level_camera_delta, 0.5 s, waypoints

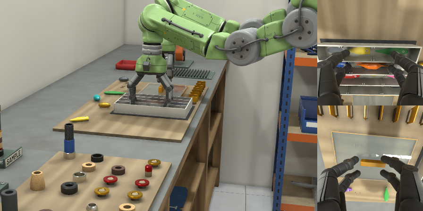R 34 394 1828, 0 100 0, -10 0 -100, 47, tips 18 -31 146, 18 31 147, -18 31 147, -18 -31 147. L -15 420 1567, -1 100 -6, -98 0 21, 88, tips 18 52 147, 18 -52 147, -18 -52 147, -18 52 147. Base. Camera 1262, 1 26 96, 100 -3 0

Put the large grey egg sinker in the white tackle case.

R500500500500500500499t500500501i500500500m500501500r500499500 L500474500500499500501t500499500i500500500m500500500r500500500 B500500500
